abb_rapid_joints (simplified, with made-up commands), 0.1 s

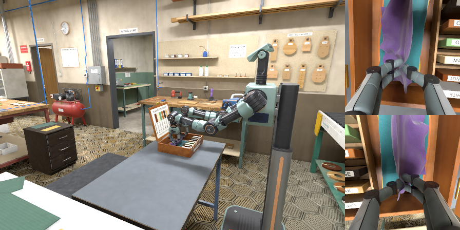R joints 45 -13 57 -5 -97 8, 643 -101 875, 7 9 -99, 100 0 7, 0, tips 0 -7 143, 12 6 145, -12 6 145. L joints 46 -13 54 5 -94 9, 646 57 876, 7 -25 -96, -100 0 -7, 0, tips 0 5 144, 12 -6 146, -12 -6 146. Torso joints 725. Base. Camera 44 1378 1458, 41 -88 -24, -91 -43 0
T_ROB_R: MoveAbsJ [44.6,-12.9,56.8,-4.9,-97.0,7.8], v10, fine, tool0;
T_ROB_R: g_MoveTo 0.0;
T_ROB_R: Set_thumb [0.0,-7.0,142.9];
T_ROB_R: Set_index [11.5,6.0,145.1];
T_ROB_R: Set_middle [-11.5,6.4,144.9];
T_ROB_L: MoveAbsJ [45.7,-13.2,53.7,4.8,-93.9,8.8], v10, fine, tool0;
T_ROB_L: g_MoveTo 0.0;
T_ROB_L: Set_thumb [0.0,5.1,143.6];
T_ROB_L: Set_index [11.5,-6.5,145.8];
T_ROB_L: Set_middle [-11.5,-6.2,145.6];
Set_torso [725.0];
Set_base [0.0,0.0,0.0];

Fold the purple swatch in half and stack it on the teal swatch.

T_ROB_R: MoveAbsJ [46.2,-13.1,55.5,-5.4,-97.5,8.0], v80, fine, tool0;
T_ROB_R: Set_thumb [0.0,-0.8,140.0];
T_ROB_R: Set_index [11.5,-0.7,142.1];
T_ROB_R: Set_middle [-11.5,0.6,142.6];
T_ROB_L: MoveAbsJ [46.7,-13.7,53.6,3.4,-94.5,9.1], v60, fine, tool0;
T_ROB_L: Set_thumb [0.0,-3.8,139.5];
T_ROB_L: Set_index [11.5,1.4,142.0];
T_ROB_L: Set_middle [-11.5,1.8,142.2];
Set_base [0.0,0.1,0.0];
